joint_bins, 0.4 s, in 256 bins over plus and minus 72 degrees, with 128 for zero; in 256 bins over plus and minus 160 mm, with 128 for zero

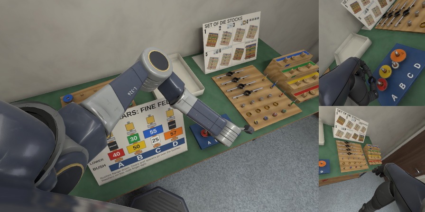R joints 78 80 -45 102 77 -100 13, 432 -402 451, 0 0 -100, 100 0 0, 96, tips 15 -12 123, 21 106 124, 4 106 125, -13 107 122, -28 104 102. L joints -10 77 -120 72 50 -76 125, 481 -47 83, 0 1 -100, -91 -41 -1, 7, tips 17 -31 106, 18 -61 108, 6 -45 63, -10 -43 56, -22 -42 51. Torso joints 739. Base. Head 24 56. Camera 99 26 738, 52 23 -83, 40 -92 0

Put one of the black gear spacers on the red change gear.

128 128 128 128 128 128 128 255 128 128 128 128 128 128 128 128 128 128 128 128 128 128 128 126 123 126 122 126 132 129 0 128 128 128 128 128 128 128 128 128 128 128 128 128 128 128 128 128 128 128 128 128
